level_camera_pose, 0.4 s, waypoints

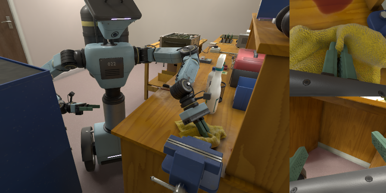R -299 540 861, 100 -4 -7, -8 -42 -90, 110. L 244 430 489, 44 65 -62, -82 1 -58, 4. Camera 1209, 1 47 88, 100 -1 0
R425635465600496493492458410110 L561607372544565438418501442004

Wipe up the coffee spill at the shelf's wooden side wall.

L567608366546561435418501443000
